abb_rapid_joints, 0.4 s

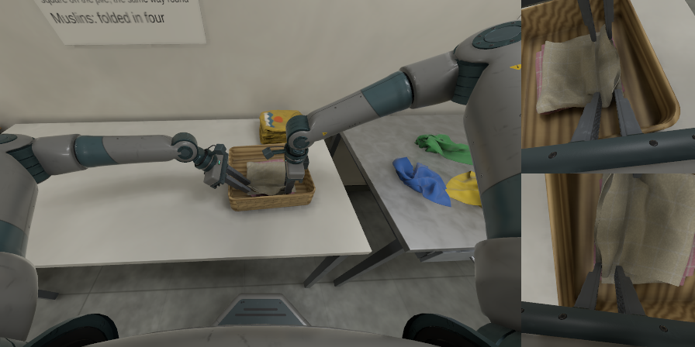R joints 107 24 -125 115 -91 58 -2, 538 -103 35, 7 0 -100, 100 -1 7, 24. L joints 81 45 -100 115 92 -41 -27, 539 54 38, 4 -64 -77, -100 -1 -4, 24. Torso joints 653. Base. Head 0 49. Camera 134 1 575, 66 0 -75, 0 -100 0
T_ROB_R: MoveAbsJ [107.4,23.7,-125.2,115.0,-91.0,58.1,-1.8], vmax, fine, tool0;
T_ROB_R: g_MoveTo 23.8;
T_ROB_L: MoveAbsJ [81.3,45.0,-99.5,115.0,92.1,-40.5,-26.7], vmax, fine, tool0;
T_ROB_L: g_MoveTo 24.0;
Set_torso [652.7];
Set_base [0.0,0.0,0.0];
Set_head [0.0,48.7];

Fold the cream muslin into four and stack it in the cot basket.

T_ROB_R: MoveAbsJ [105.6,23.5,-123.7,109.4,-78.2,61.0,-12.6], vmax, fine, tool0;
T_ROB_L: MoveAbsJ [80.2,44.0,-98.0,111.4,103.5,-45.5,-34.0], vmax, fine, tool0;
Set_torso [653.6];
Set_base [0.0,0.2,0.0];
Set_head [0.0,48.6];
